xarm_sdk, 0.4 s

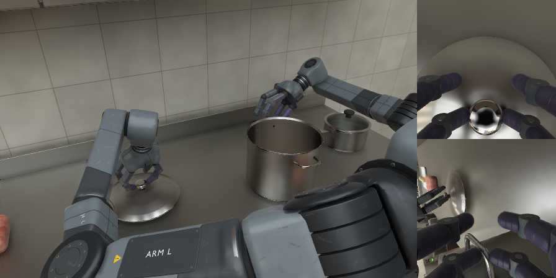R 791 -140 163, -6 83 -55, 4 -55 -83, 25, tips 22 -22 176, 22 22 176, -22 12 173, -22 -15 174. L 747 354 79, 43 8 -90, 18 -98 0, 55, tips 22 37 176, 22 -37 176, -22 -27 175, -22 27 175. Camera -105 462 699, 80 -33 -50, -40 -92 -2
right.set_servo_cartesian([791.1, -140.2, 163.4, -123.6, -0.1, 3.9])
right.set_gripper_position(143)
right.move_thumb(22.0, -22.5, 175.9)
right.move_index(22.1, 22.1, 176.0)
right.move_middle(-22.1, 12.2, 173.4)
right.move_ring(-22.1, -14.9, 173.7)
left.set_servo_cartesian([747.2, 354.4, 79.5, -179.9, -25.9, 10.3])
left.set_gripper_position(307)
left.move_thumb(22.1, 37.0, 176.2)
left.move_index(22.1, -36.8, 175.8)
left.move_middle(-22.1, -27.3, 175.4)
left.move_ring(-22.1, 27.0, 175.4)

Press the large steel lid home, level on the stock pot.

right.set_servo_cartesian([791.2, -140.4, 163.1, -123.9, 0.0, 3.8])
right.set_gripper_position(142)
right.move_thumb(22.0, -22.2, 175.6)
right.move_index(22.1, 22.5, 176.1)
right.move_middle(-22.1, -2.0, 166.7)
right.move_ring(-22.1, 0.0, 167.3)
left.set_servo_cartesian([740.6, 331.2, 153.1, -179.8, -26.0, 7.7])
left.move_thumb(22.1, 37.1, 176.2)
left.move_index(22.1, -36.5, 175.8)
left.move_middle(-22.1, -12.1, 170.7)
left.move_ring(-22.1, 11.5, 170.5)
